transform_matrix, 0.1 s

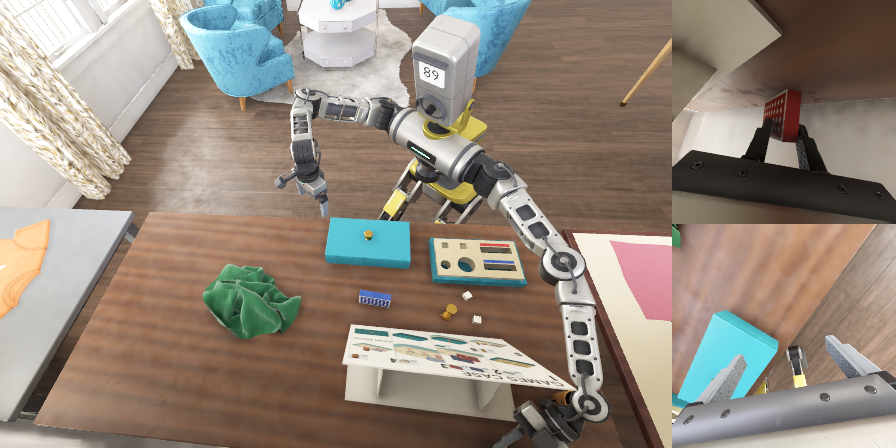R 472 -123 934, 0 0 -100, 0 -100 0, 110. L 558 659 830, 84 -13 -53, 15 99 0, 33. Base. Camera 776 415 1674, -33 -47 -82, -76 65 -6
right matrix: 1.000 0.000 0.000 0.472 0.000 -1.000 0.001 -0.123 0.000 -0.001 -1.000 0.934; gripper: 0.110
left matrix: -0.524 0.151 0.838 0.558 0.077 0.989 -0.130 0.659 -0.848 -0.003 -0.529 0.830; gripper: 0.033
base: 0.000 0.000 0.000

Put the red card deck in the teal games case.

left matrix: -0.525 0.151 0.838 0.557 0.078 0.989 -0.129 0.658 -0.848 -0.002 -0.530 0.830; gripper: 0.026
